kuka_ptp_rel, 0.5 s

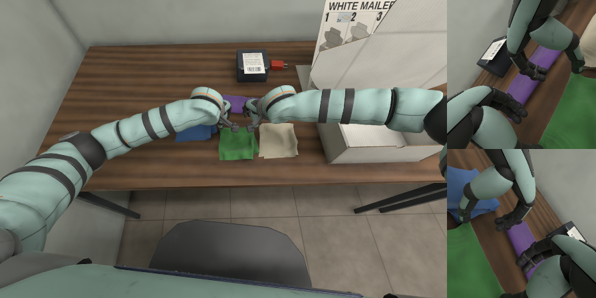R joints 78 42 -87 98 55 -58 82, 523 -39 43, 0 1 -100, 89 46 1, 40, tips 13 13 104, 18 66 105, 3 66 105. L joints 51 31 -54 102 51 -92 83, 511 49 43, 0 0 -100, -97 23 1, 40, tips 12 -13 104, 18 -66 105, 4 -66 105. Torso joints 239. Base. Head 6 54. Camera 131 7 565, 47 6 -88, 10 -100 -1

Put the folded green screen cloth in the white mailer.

R: PTP_REL {A1 -0.12, A2 -0.19, A3 0.00, A4 -0.22, A5 -0.14, A6 0.07, A7 -0.02}
R: GRIP(40.4)
L: PTP_REL {A1 -0.02, A2 -0.17, A3 -0.10, A4 -0.31, A5 -0.23, A6 0.25, A7 -0.11}
L: GRIP(40.4)
